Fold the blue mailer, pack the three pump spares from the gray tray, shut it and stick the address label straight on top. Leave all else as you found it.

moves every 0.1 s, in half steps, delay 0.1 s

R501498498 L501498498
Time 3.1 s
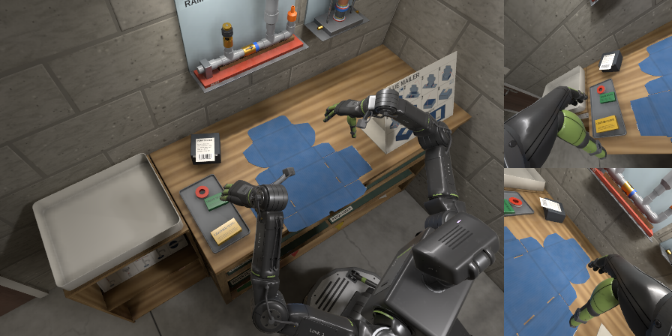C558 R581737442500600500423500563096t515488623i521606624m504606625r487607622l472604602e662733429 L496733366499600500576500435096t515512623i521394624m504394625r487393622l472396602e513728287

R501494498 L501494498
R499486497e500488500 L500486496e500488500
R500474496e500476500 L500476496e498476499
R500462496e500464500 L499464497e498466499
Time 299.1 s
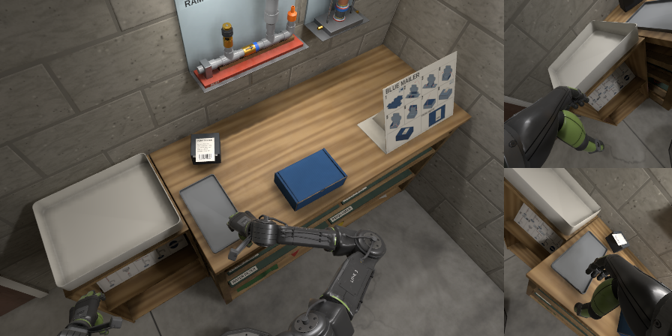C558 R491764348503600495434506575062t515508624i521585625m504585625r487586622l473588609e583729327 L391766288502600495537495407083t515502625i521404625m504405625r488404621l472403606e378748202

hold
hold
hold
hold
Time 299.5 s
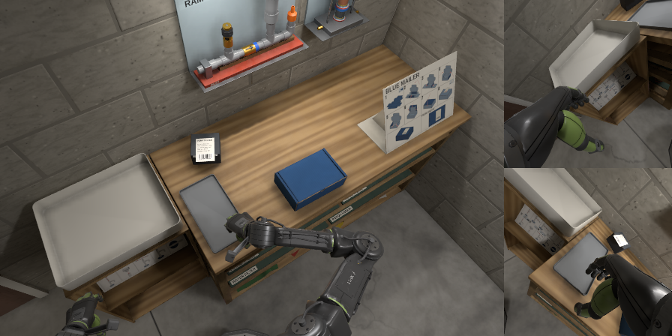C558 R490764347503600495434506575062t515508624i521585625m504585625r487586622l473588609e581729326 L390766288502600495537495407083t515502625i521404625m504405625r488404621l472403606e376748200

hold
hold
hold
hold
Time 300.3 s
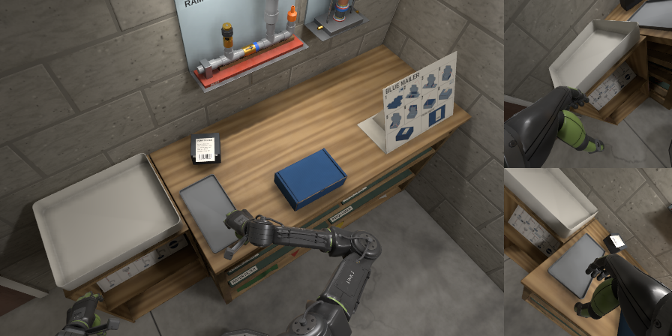C558 R489765352501600500436501577062t515509624i521585625m504585625r487584622l473586609e579730327 L390766288502600495537495407083t515502625i521404625m504405625r488404621l472403606e376748200

R462500582528520512500t500505500i500498500m500499500
R460500588530520512500t500503500i500496500m500496500r500496500l500496500
R459498590530522512500t500503500i500498500m500499500
R458498587530522512500t500508500i500496500m500497500r500496500l499496500
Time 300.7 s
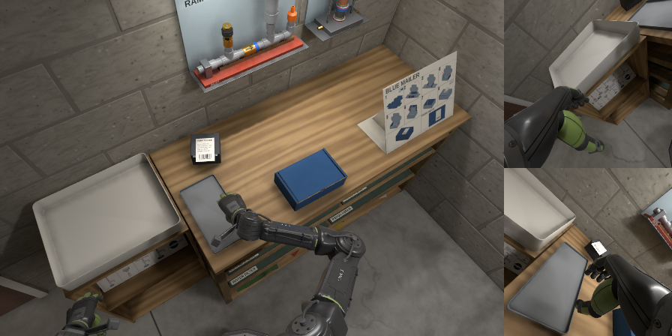C558 R479765371495598520449480584053t515514624i521581625m504582625r487580622l473582609e571737329 L390766288502600495537495407083t515502625i521404625m504405625r488404621l472403606e376748200

R458500587532520513500t500501500i500499500m500499500
R457500589532520513500t500505500i500497500m500498500r500496500l500496500e440528506
R457500589532522513500t500501500i500495500m500495500e435526507
R457500589531522514500t500503500r500496500l500496500e427526505
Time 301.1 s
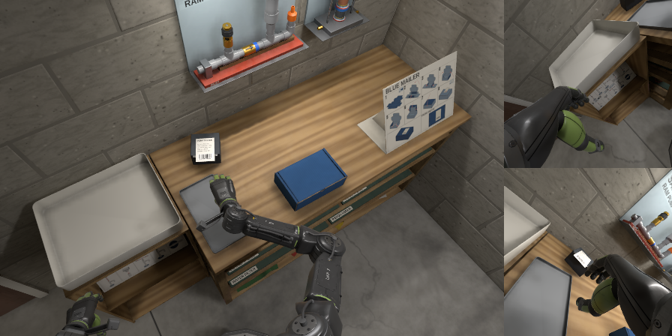C558 R470765391491590542465458584046t515518624i521578625m504580625r487576622l473578609e558744330 L390766288502600495537495407083t515502625i521404625m504405625r488404621l472403606e376747200

R457502589531522514500t500502500i500495500m500495500e422526501
R458500587532520513500t500504500i500495500m500495500r500496500l500496500e416518500
R458500584530520512500t500499500i500499500m500499500e408512500
R461500579528520512500t500505499i500497499m500499499e407502499
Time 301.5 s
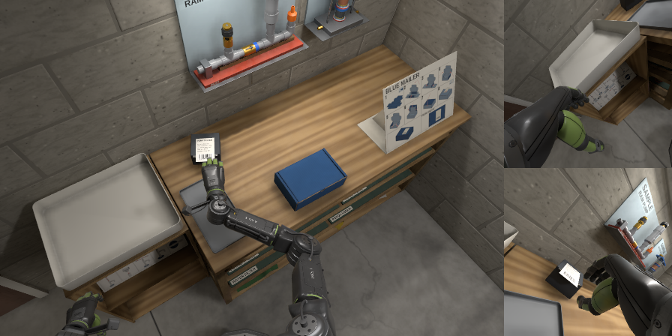C558 R460765412491578562483437576036t515522624i521572626m504573625r487572622l473574609e542749331 L390766288502600495537495407083t515502625i521404625m504405625r488404621l472403606e376748200

R472500558521514508500t500502500i500498500m500497500r500499500
R484498535514508504500t500504500i500497500m500498500
R495498516508504502500t500508499i500495500m500497500
Rt500499500i501500500m501500500
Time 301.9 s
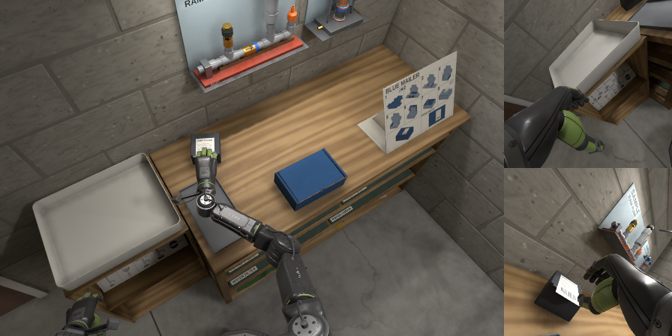C558 R455765423494569573493427568031t515525624i521569625m504571625r487571622l473573609e526749331 L390766288502600495537495407083t515502625i521404625m504405625r488404621l472403606e376747200

Rt500498500i500501500m500499500
hold
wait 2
R503498499
R504498500
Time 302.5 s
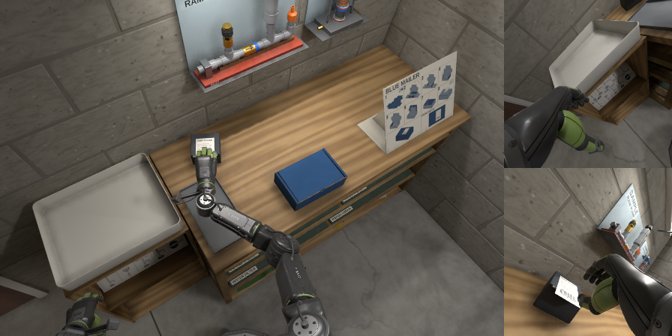C558 R455765424494568573494427568031t515524624i521569625m504570625r487571622l473573609e525749331 L390766288502600495537495407083t515502625i521404625m504405625r488404621l472403606e376747200

hold
hold
hold
R501506503t500502500i500499500r500499500l500499500
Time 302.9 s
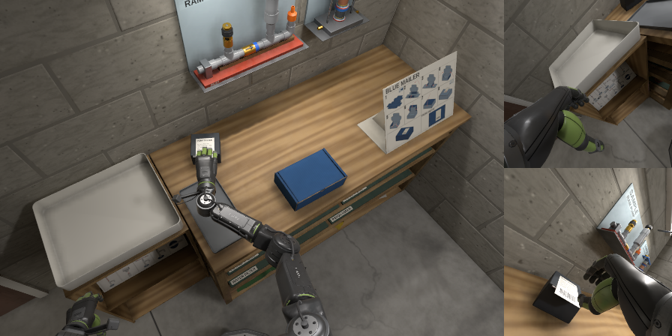C558 R455765424494568573494427568031t515524624i521569625m504570625r487571622l473573609e526749331 L390766288502600495537495407083t515502625i521404625m504405625r488404621l472403606e376748200

R501520505t500507499i500496499m500498500r500498500l500498500
R500540512t500501500i500499500m500499500
R501556517t500505499i500497499m500498499r500498500l500498500
R500552519500498500500t500499500i500501500m500499500
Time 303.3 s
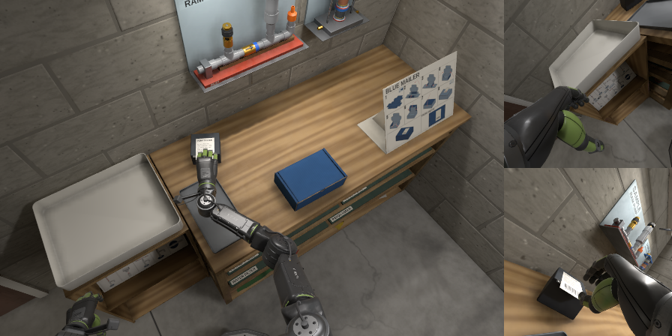C558 R455772426494568573494427568026t515528624i521567625m504569625r487569622l473571609e523749330 L390766288502600495537495407083t515502625i521404625m504405625r488404621l472403606e376748200

R499542521t500504500i500498500m500499500r500498500l500498500
R500524523t500498501i500501501m500501501
R500508523t500504500i500498500m500499500r500497500l500496500
R501500522t500498500i500501500m500500501r500497500
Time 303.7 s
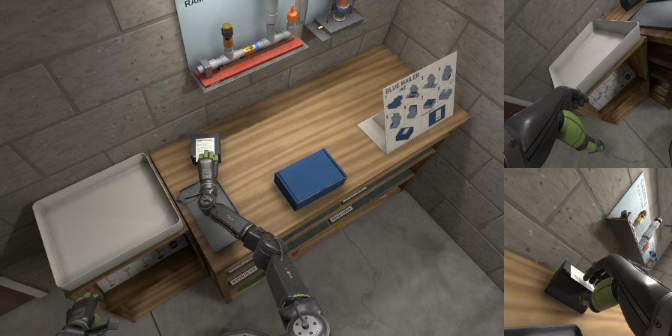C558 R454780431494568573493427568024t515529624i521567625m504569625r487567622l473569609e516748329 L390766288502600495537495407083t515502625i521404625m504405625r488404621l472403606e376748200

R501500517t500504499i500498499m500498499r500496500l500496500
R503498511t500502501i500497501m500496500r500495500l500496500
R501496505t500502501m500495500l500496500
Rt500502501i500497501
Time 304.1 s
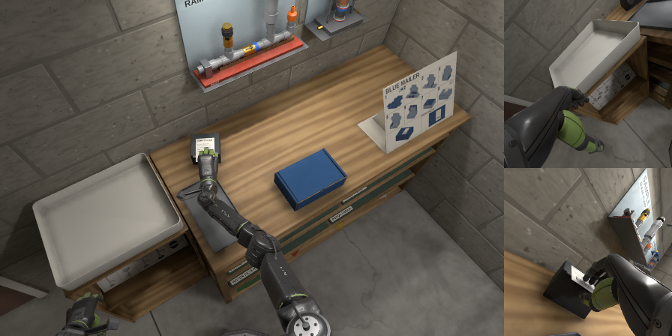C558 R454781435493568573493427568019t515532624i521564625m504566625r487562622l473564609e510744330 L390766288502600495537495407083t515502625i521404625m504405625r488404621l472403606e376748200

Rt500502500i500496500m500495500
Rt500505499i500496499m500499500
Rt499504500i500494500m500495500r500496500l499496500
Rt499504500i500498500m500495500
hold
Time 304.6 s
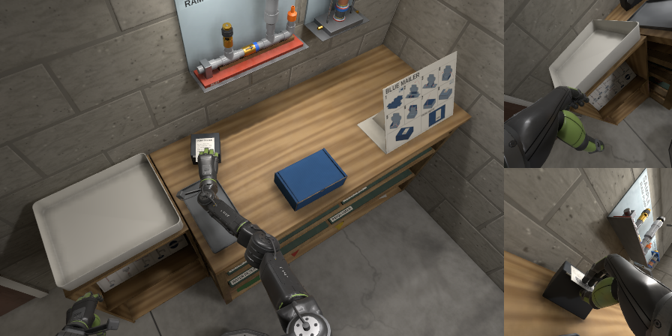C558 R454781435493568573493427568011t515535624i521560626m504561625r487560622l473562609e510744330 L390766288502600495537495407083t515502625i521404625m504405625r488404621l472403606e376747200

Rt501504498i500496498m500499498r500496500l500496500
Rt501506498i500495498m500498498
hold
Rt500506499i500494499m500497500r500498499l500498500
